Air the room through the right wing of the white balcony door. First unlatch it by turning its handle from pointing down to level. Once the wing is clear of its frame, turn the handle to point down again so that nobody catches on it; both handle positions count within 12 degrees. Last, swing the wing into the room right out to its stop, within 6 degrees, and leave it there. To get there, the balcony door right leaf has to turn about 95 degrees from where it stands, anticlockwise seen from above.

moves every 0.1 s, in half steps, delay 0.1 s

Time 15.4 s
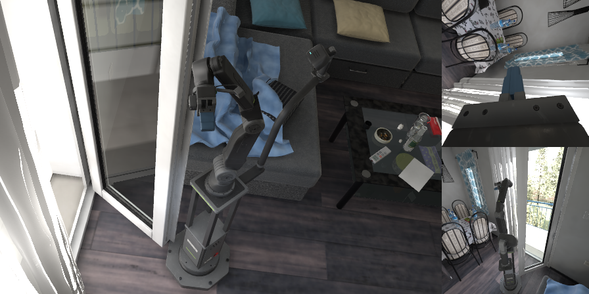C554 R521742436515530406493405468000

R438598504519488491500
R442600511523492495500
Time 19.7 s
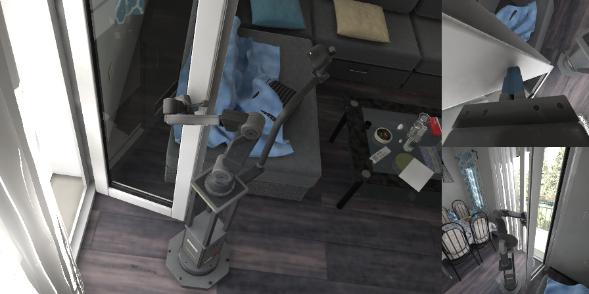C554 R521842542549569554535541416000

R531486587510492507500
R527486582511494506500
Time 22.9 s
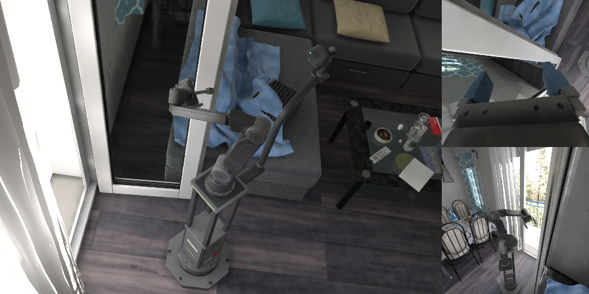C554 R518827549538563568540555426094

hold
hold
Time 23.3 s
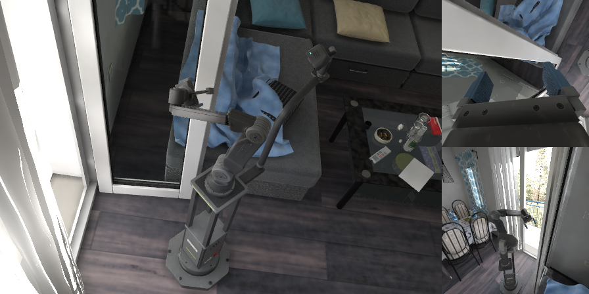C554 R518827549538563568540555426094

done
